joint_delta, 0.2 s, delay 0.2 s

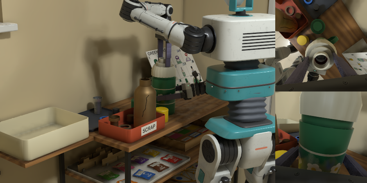R joints 42 19 -86 87 -63 -9 -70, 470 174 93, 44 88 -18, 89 -45 0, 123. L joints 114 35 -107 99 109 -84 147, 462 156 262, 0 0 -100, 100 -4 0, 79. Torso joints 398. Base. Camera -1477 1136 725, 88 -38 -27, -40 -92 0

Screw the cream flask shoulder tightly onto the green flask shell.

R501500499501501499500490 L494501498506494506499490 B500500500
